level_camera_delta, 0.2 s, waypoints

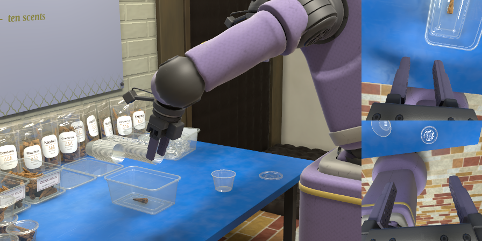R 207 156 1364, 0 100 0, 59 0 81, 68. L -62 325 1080, -28 94 19, 56 0 83, 29. Camera 491, -1 23 97, 100 2 0

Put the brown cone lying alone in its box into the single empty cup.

R500500500 L502534535505500507495
